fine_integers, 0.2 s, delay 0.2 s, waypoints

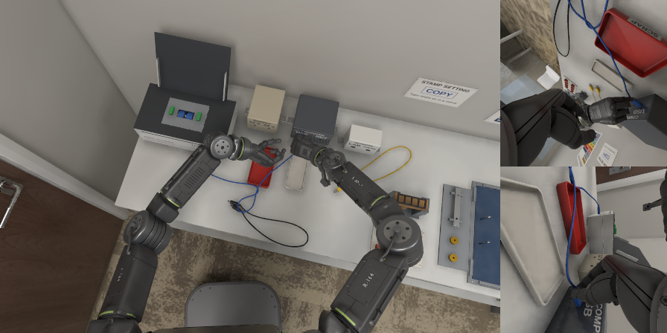R 651 -264 46, 65 -12 -75, 22 97 4, 0, tips 18 33 105, 15 46 106, 5 38 53, -9 35 47, -18 35 43. L 595 -184 174, 55 -81 -21, 78 41 47, 10, tips 13 -23 104, 13 -55 106, 5 -36 62, -8 -34 55, -18 -33 50. Base. Camera 218 -74 1159, 31 -2 -95, -4 -100 1
65146,-26371,4644,2928,23989,-517,0,1757,3306,10503,1467,4565,10626,529,3781,5287,-850,3512,4720,-1809,3455,4277,59465,-18446,17370,12106,13237,-3373,984,1274,-2339,10416,1289,-5540,10555,539,-3626,6229,-834,-3428,5511,-1840,-3314,4969,0,0,0

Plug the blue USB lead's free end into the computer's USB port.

65552,-26379,4503,3022,23912,-571,6,1512,5444,9601,1753,2350,9610,530,3755,5311,-861,3568,4659,-1804,3537,4293,59719,-18562,17195,12101,13307,-3375,935,1285,-2319,10419,1229,-5476,10551,535,-3633,6247,-835,-3432,5438,-1752,-3324,4804,42,-14,-2
